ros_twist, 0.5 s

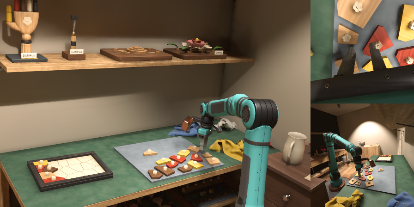R 622 -252 78, 0 1 -100, -40 91 1, 30. Camera -676 1107 896, 76 -58 -30, -58 -81 10

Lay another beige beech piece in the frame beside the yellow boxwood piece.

twist: {linear: {x: -0.005, y: -0.043, z: -0.030}, angular: {x: 0.00, y: 0.00, z: 0.00}}
gripper: {position: 0.030}
